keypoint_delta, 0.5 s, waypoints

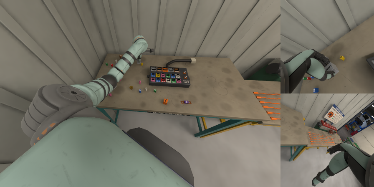R 584 199 -62, 0 100 0, 87 0 50, 81, tips 13 -10 103, 18 89 104, 3 90 105. L -24 470 629, 0 100 0, 28 0 -96, 19, tips 12 -22 104, 18 -53 106, 3 -54 105. Base. Camera 576, -2 83 55, 100 2 0

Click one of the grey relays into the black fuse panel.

R499500499501501501501499501 L604500475490500513514500487t502478492i499516494m500507497 B500500500
